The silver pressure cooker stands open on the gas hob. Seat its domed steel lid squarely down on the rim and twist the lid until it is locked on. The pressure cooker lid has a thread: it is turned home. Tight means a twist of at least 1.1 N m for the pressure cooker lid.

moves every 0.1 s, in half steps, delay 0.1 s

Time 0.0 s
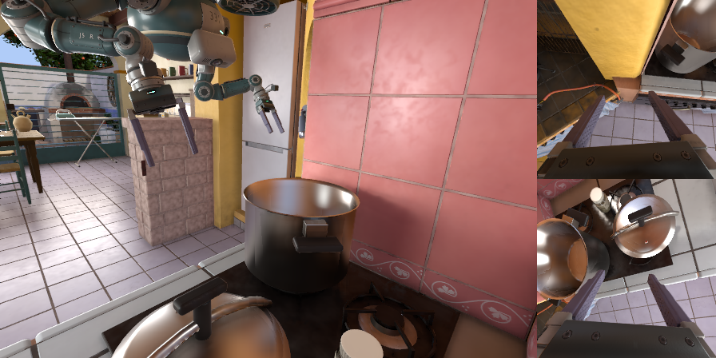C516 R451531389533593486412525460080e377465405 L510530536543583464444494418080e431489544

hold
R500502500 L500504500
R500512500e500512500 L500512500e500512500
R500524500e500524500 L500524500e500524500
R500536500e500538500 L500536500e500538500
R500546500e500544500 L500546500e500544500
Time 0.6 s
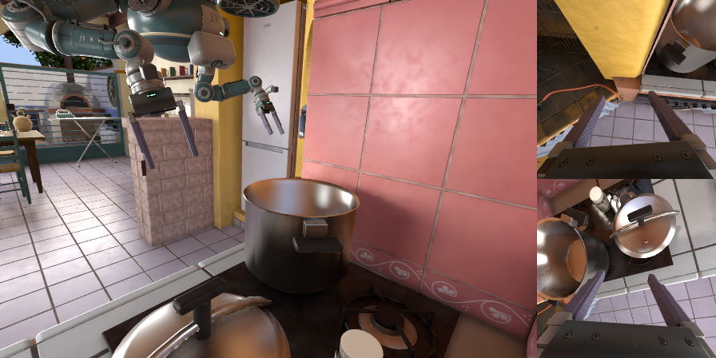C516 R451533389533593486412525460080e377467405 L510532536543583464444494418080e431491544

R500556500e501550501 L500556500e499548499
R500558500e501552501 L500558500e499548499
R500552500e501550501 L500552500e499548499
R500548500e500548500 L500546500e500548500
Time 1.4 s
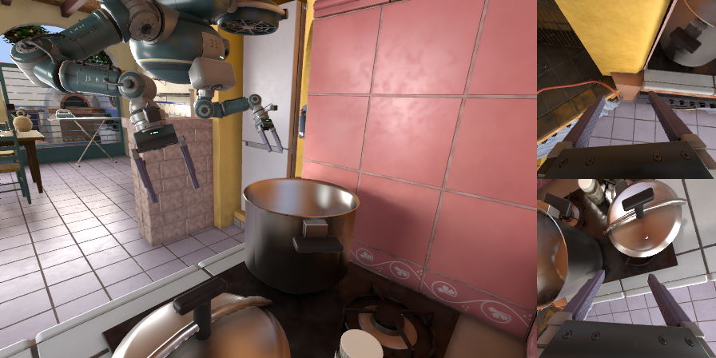C516 R451552389533593486412525460080e377485405 L510551536543583464444494418080e431509544

R500546500e500546500 L500548500e500548500
R500546500e500546500 L500546500e500548500
R500548500e500546500 L500546500e500548500
R500548500e500548500 L500546500e500548500
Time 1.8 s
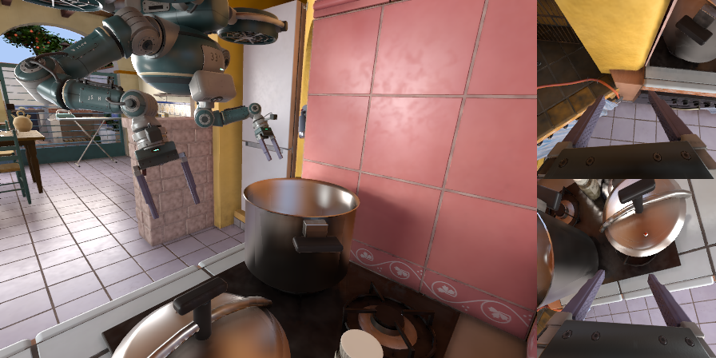C516 R451561389533593486412525460080e377494405 L510560536543583464444494418080e431518544

R500546500e500548500 L500548500e500548500
R500546500e500548500 L500548500e500548500
R500548500e500548500 L500548500e500548500
R500546500e500548500 L500546500e500548500
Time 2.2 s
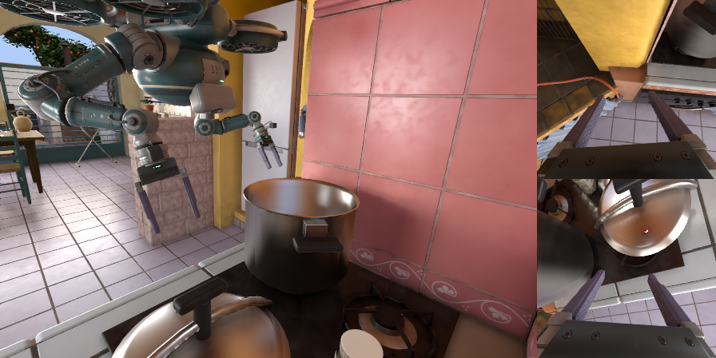C516 R451570389533593486412525460080e377503405 L510569536543583464444494418080e431527544

R500544500e499546499 L500542500e501548501
R500536500e497544497 L500534500e503548503
R500524500e499532499 L500524500e501536501
R500510500 L500512500e501518501
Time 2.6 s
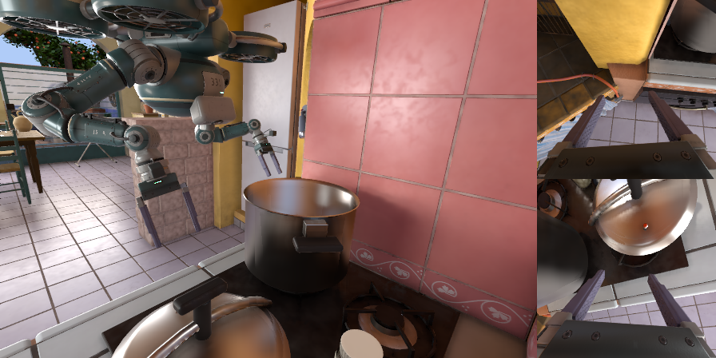C516 R451578389533593486412525460080e377512405 L510577536543583464444494418080e431536544

hold
R500502500
hold
hold
hold
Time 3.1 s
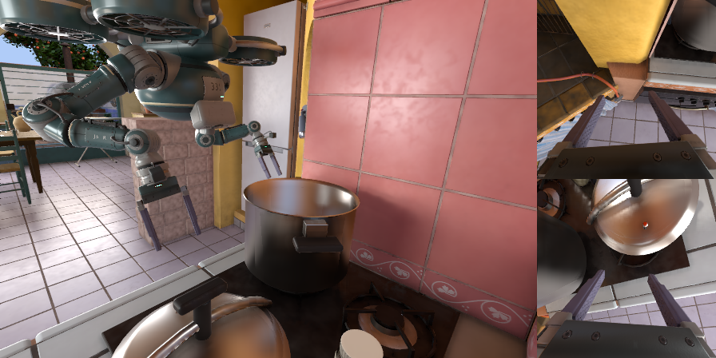C516 R451579389533593486412525460080e377514405 L510578536543583464444494418080e431538544

E496491
E486467
E471435
E459407
E455397
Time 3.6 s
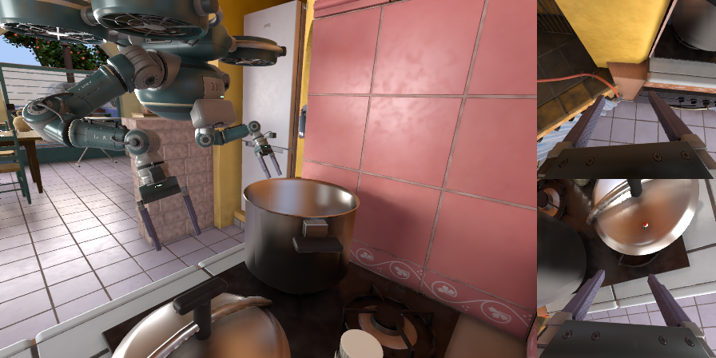C516 R451580389533593486412525460080e377514405 L510578536543583464444494418080e431538544

E460409
E473439
hold
hold
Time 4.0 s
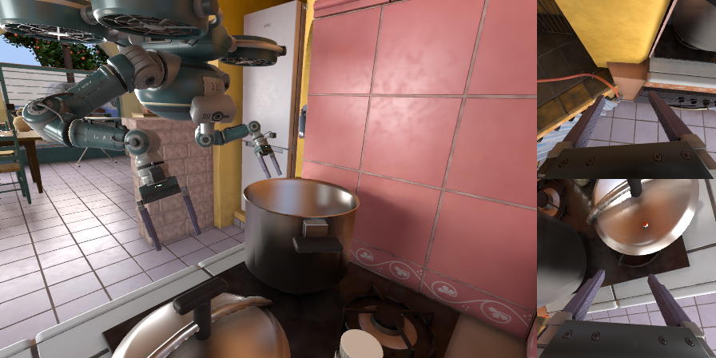C516 R451580389533593486412525460080e377514405 L510578536543583464444494418080e431538544

hold
hold
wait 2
R506498492496506502500 L501500488492500504470
R514496483493510503500 L502498475483498510500
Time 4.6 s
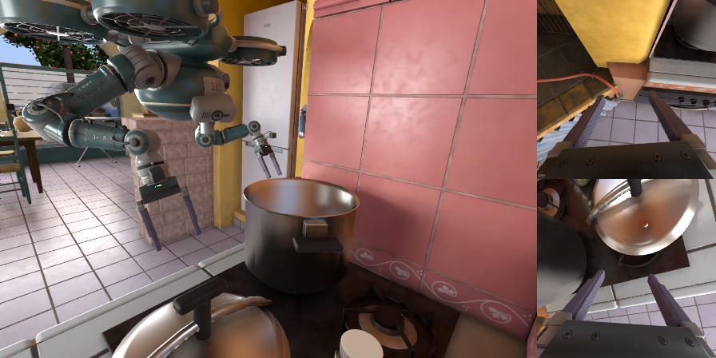C516 R451580388533593485412525460080e377514405 L510579536542583463444492418080e432538544

R521494473489516505500 L505496460474498516500
R523492470488518504500 L504494452469498520500
R525492466487522505500 L505494446467498521500
R526490465486522507500 L507494444464498521500
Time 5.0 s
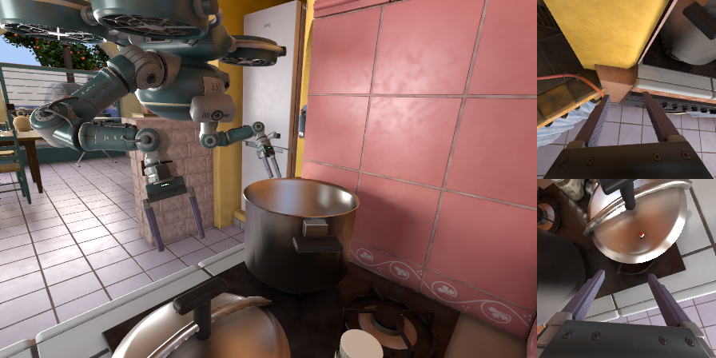C516 R455578383528593475407520469080e383518403 L511578527534579449447471420051e438540543

R526490462486524507500 L507492444464498521500
R528490463486524507500 L507492444464498521500
R528490463484524506500 L504490445464498521500
R528488463483524508500 L507490444464498521500
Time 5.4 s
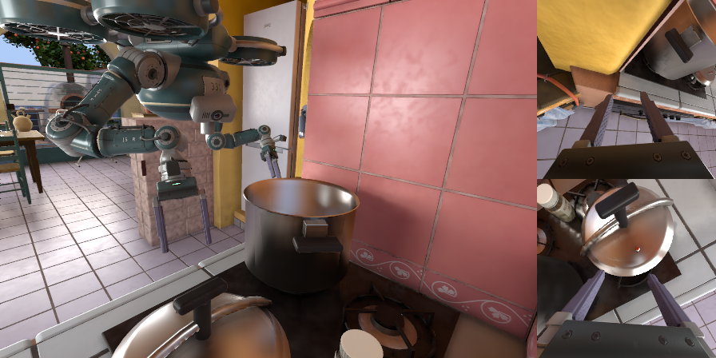C516 R460577377520591464403513481080e391521401 L512576518525571434453449428050e443540542

R528488463483524508500 L505490446463498523500
R528488463486524507500 L508490445464498521500
R528488463486524507500 L507490447465498522500
R526488462484524506500 L507490447465498522500
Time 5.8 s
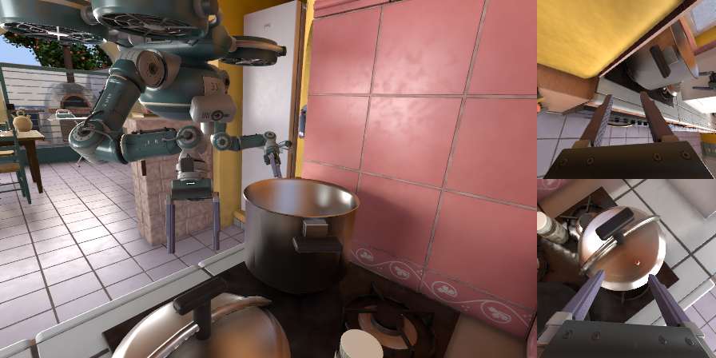C516 R465574370509588453400507495080e403525401 L513575508517556419462428442050e450541539

R528488463484524506500 L507490447465498522500
R526488465484524506500 L507490447464498521500
R526488465484524506500 L509488448464496521500
R525488466484524506500 L508488450465496522500
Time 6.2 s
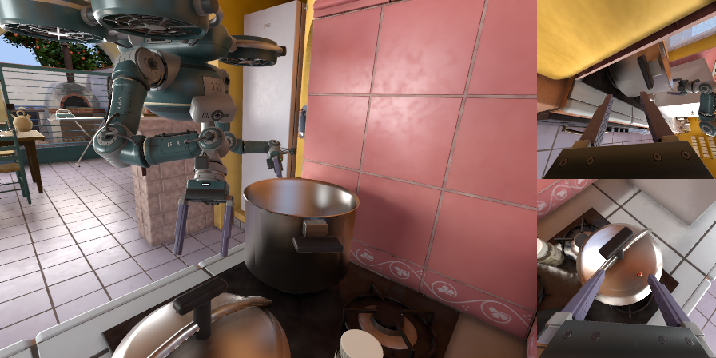C516 R470572363497582443401503511080e415527402 L515573498511538408475412461050e455540535

R525488466486522507500 L508488450465498522500
R526488469486522507500 L509488451467498521500
R525488471487520505500 L511488452465498520500
R522490474487518505500 L509488455468498519500
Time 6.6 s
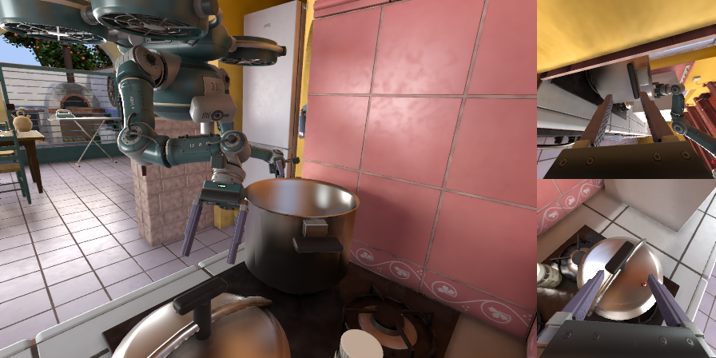C516 R475570357484576437403500525080e428526403 L516570488509517402489402482050e461539532

R519490476488516504500 L507492461473498518500
R513492480491512503500 L506494470479498513500
R508496488494508501500 L504496483487498508500
hold
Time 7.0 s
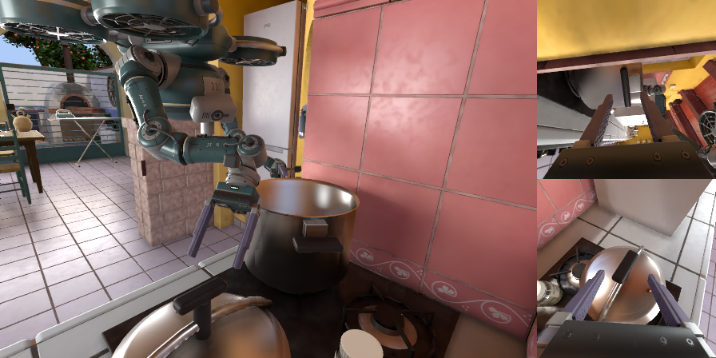C516 R478568352476571434406500535080e438523405 L518569481509501400499400499050e467538530

hold
R500500500
L500502500
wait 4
Le493504517
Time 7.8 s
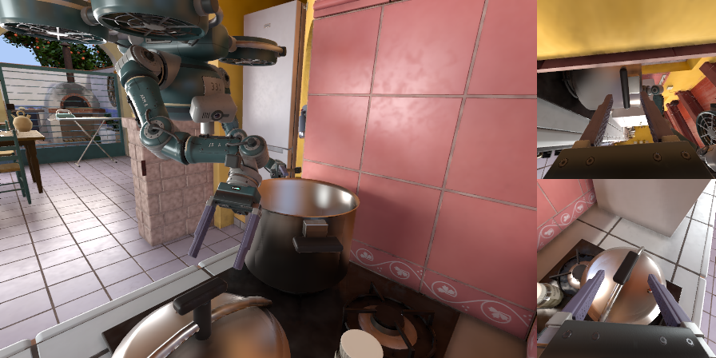C516 R478568352475571434406500535080e439522405 L518569481510500400500400500050e467537530

Le490504532
Le490504539
Le494500537
Le497500537
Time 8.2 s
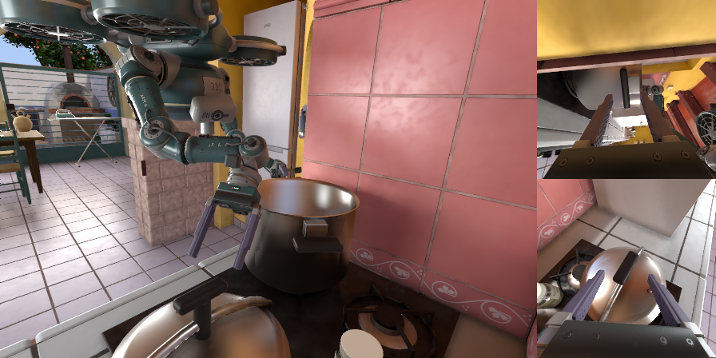C516 R478568352475571434406500535080e439522405 L518569481509500400500400500050e466538536

Le500498536
Le502496536
Le505494535
Le506492533
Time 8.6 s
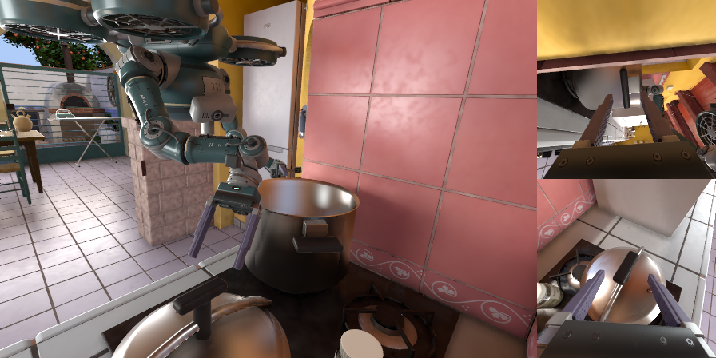C516 R478568352475571434406500535080e439522405 L518569481509500400500400500050e466538541

Le510490531
Le511488530
Le513488528
R497508493 L495500497500494500500
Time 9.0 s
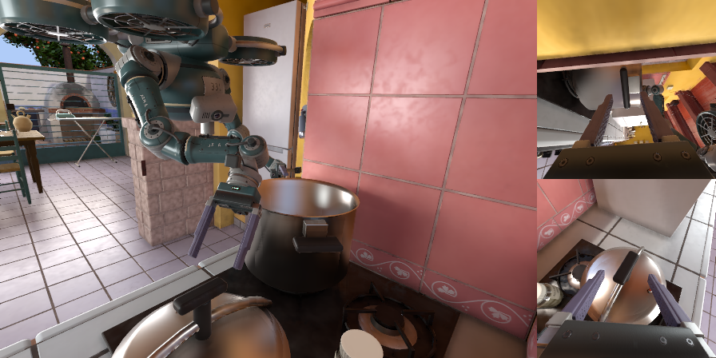C516 R478568352475571434406500535080e439522405 L518569481509500400500400500050e468536547

R492520483 L486500493500484500500
R487530472 L478502483500474500500
R486536467 L479502474500468500500
R488538465 L492500466500466500500
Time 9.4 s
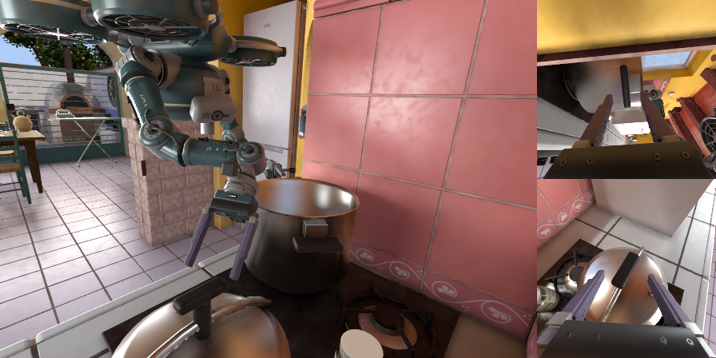C516 R477572349475571434407500535080e439522405 L515569479520500402500400500050e461537552

R486540464 L506500463500466500500e444512479
R488536468 L516498458500474500500e474510470
R489532470500500500460 L520500453500486500460
R492528476500500500460 L519500457500496500460
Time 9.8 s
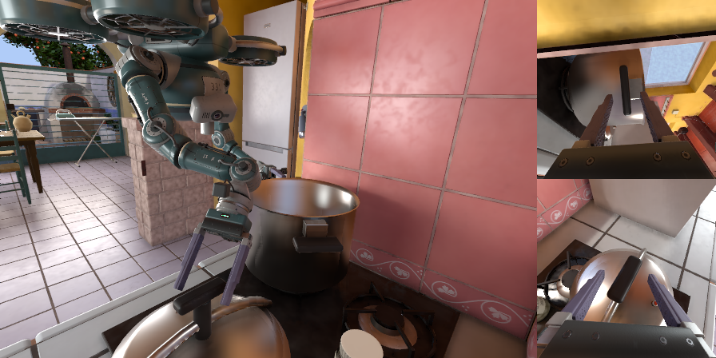C516 R474579342475571434407500536080e441520405 L516569471539500408500400500050e450539549

R495522479500500500460 L516500465500500500460
R497512486 L509500480
L504500491500500500460
R498498499500498500460 L501502498501500498461
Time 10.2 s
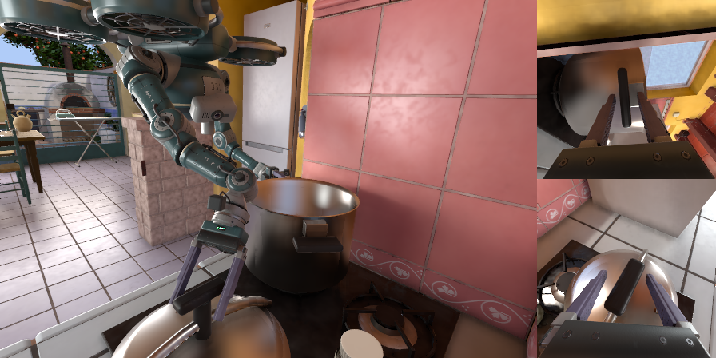C516 R473583339475571434407500536069e445518406 L519569465540500408500400500035e453540543

R499496502500500500460 L500500500
R500496500500500500460 L500500500500500500500
R503494499500498500490
R503494499500498500461
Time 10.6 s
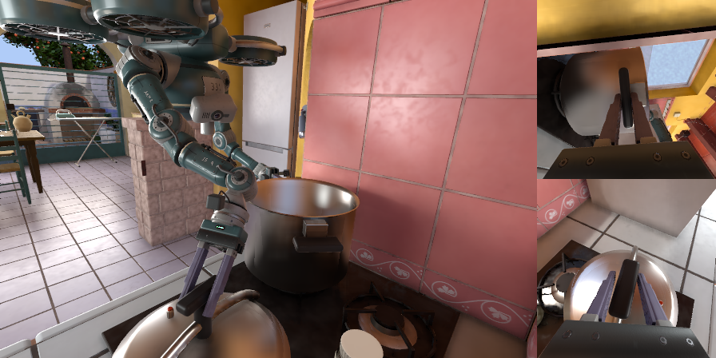C516 R473582339474571434407500536035e445518405 L519569465540500408500400500016e453540543

R502494497
R502492497
R501494498
hold
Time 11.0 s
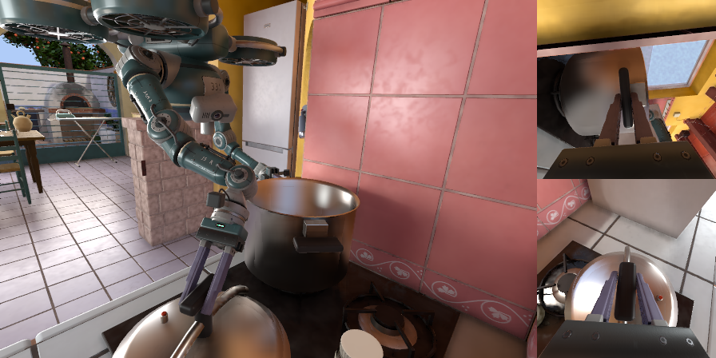C516 R473581339475571434407500536031e444518405 L519569465540500408500400500016e453540543

hold
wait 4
L503496499
hold
hold
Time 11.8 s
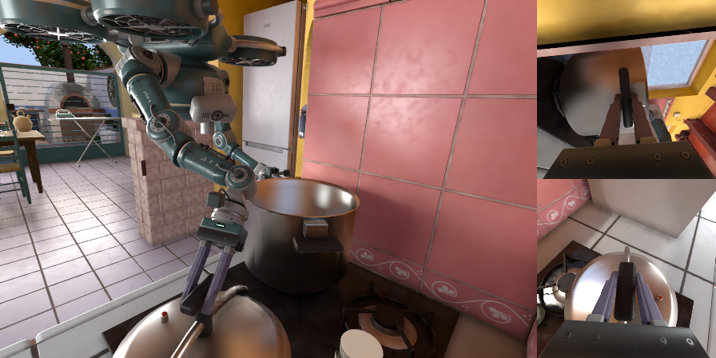C516 R473581339475571434407500536031e444518405 L519569465540500408500400500016e453540543

hold
R503468499500498500500 L500498500
R501440498500494500500
R503410492498484499500
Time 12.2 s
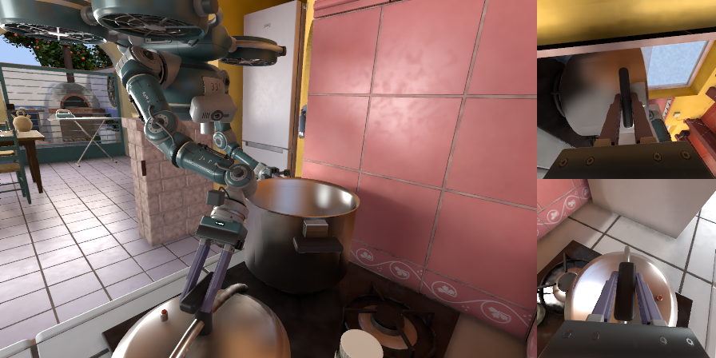C516 R473579339475571435406499535031e443519404 L519569466540500408500400500016e453540543

R504398491496472499500
R505390489497462501500
R505384489497458501500
R505380486497458501500
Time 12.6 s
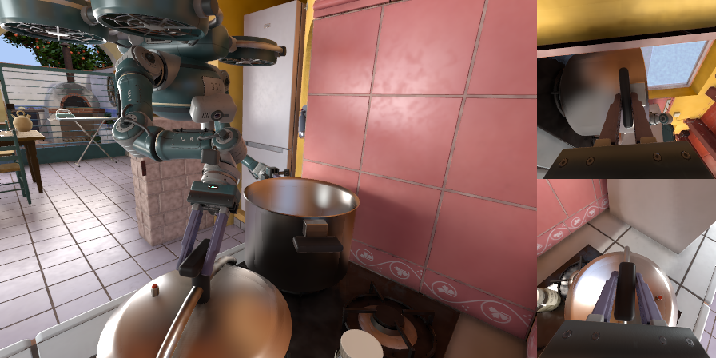C516 R473561338488572431401499516031e429519397 L519569466540500408500400500016e453540543

R505378486496458499500
R503380488496458499500e449458465
R505380489497458498500
R504374493497458498500
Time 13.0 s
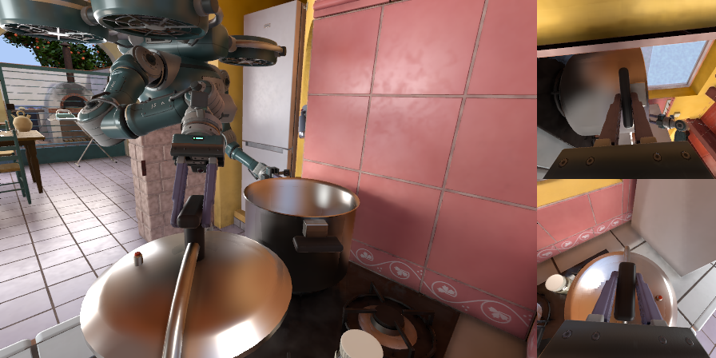C516 R474541337508572431401499488031e417512389 L519569466540500408500400500016e453540543

R506372495497458498500
R518384512496458499500
R534402535497458498500
R553434565497456498500
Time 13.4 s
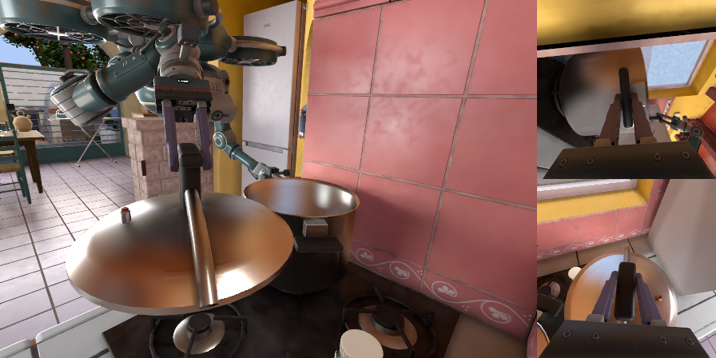C516 R475520338527572436408499461031e410502384 L519569466540500408500400500016e453540543

R564464584498456496500e516506501
R568490595498456499500
R570500600501456498500
R570500600500456500500
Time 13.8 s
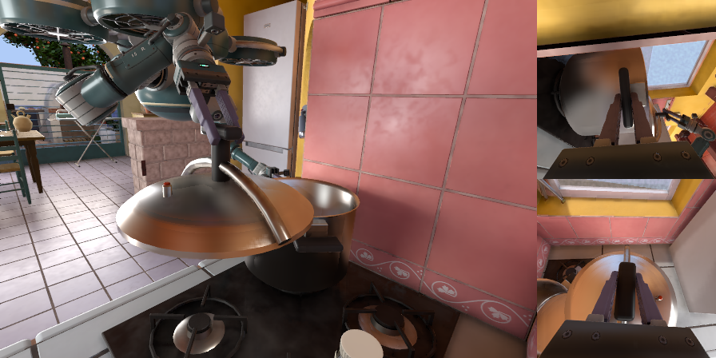C516 R487515353544571445423499437031e413502384 L519569466540500408500400500016e453540543

R570502600501456498500
R568504599500456500500
R568504599501456498500e543520515
R567502601501456498500e550522519
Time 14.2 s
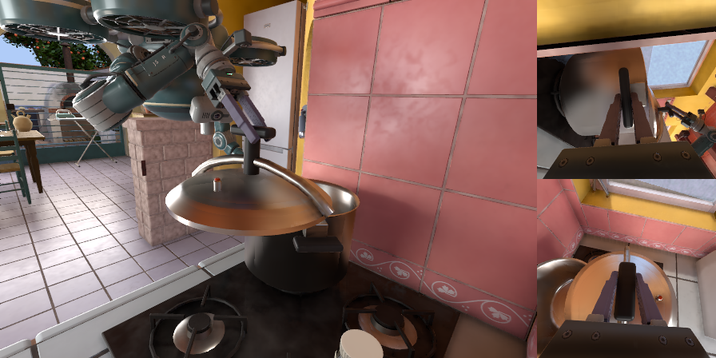C516 R499516372558571460444499417031e419504385 L519569466540500408500400500016e453540543

R567502601501456498500
R564504602500456500500
R563504599500458500500
R564504602500456500500
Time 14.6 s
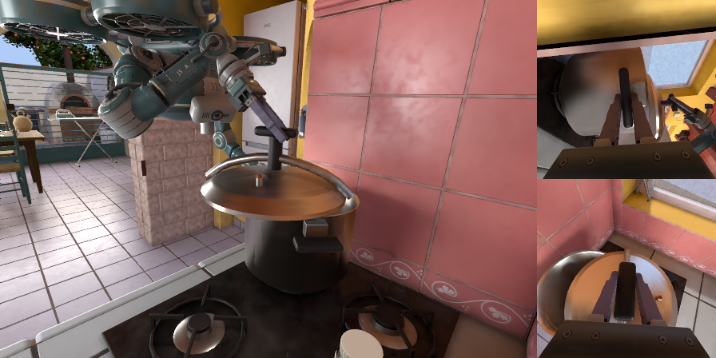C516 R512518391567571478469500405031e428508389 L519569466540500408500400500016e453540543

R564506602501456498500
R559510598500458500500
R555514590500462500500e545512533
R546518578500472500500
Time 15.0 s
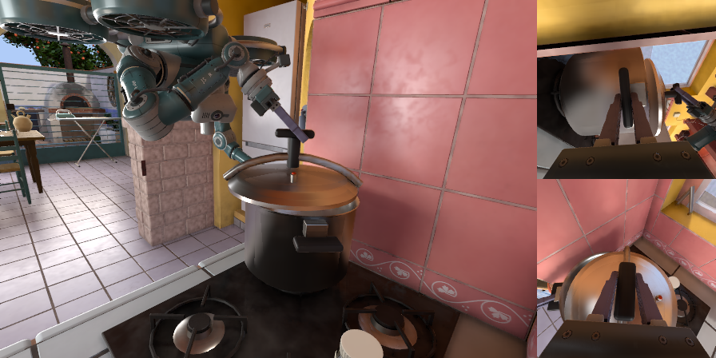C516 R523520410571571497497499400031e438509394 L519569466540500408500400500016e453540543

R539518563501484498500
R523512537500494500500
hold
hold
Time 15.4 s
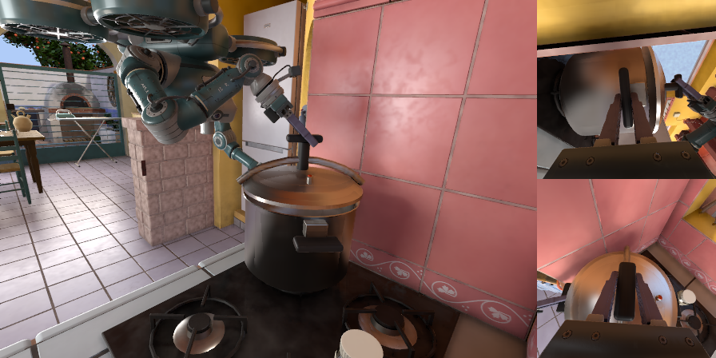C516 R530524421571570505507500400031e444512399 L519569466540500408500400500016e453540543

hold
R498496499
R500500500
R499504502
R499508502
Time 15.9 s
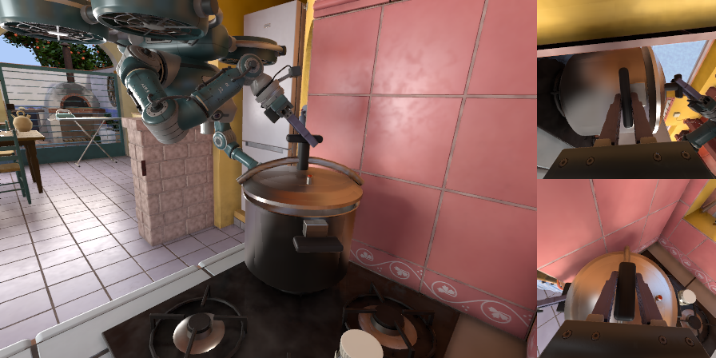C516 R530524421571570505508500400031e444512400 L519569466540500408500400500016e453540543

R497508501
R498508499
R501506498
R501508498
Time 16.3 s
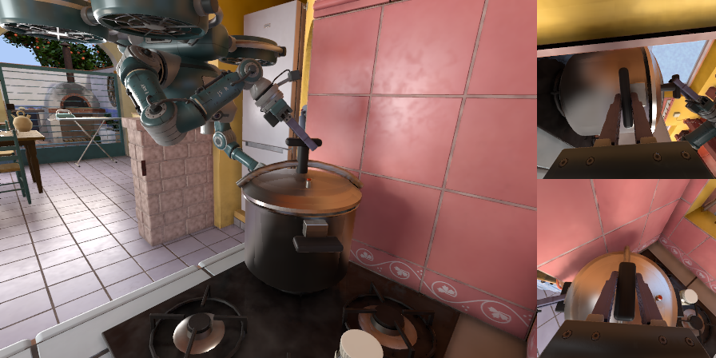C516 R530527421571570505508500400031e443513400 L519569466540500408500400500016e453540543

R501508498
R501510498
R500494500500500500500 L501500498500500500500
R498494499
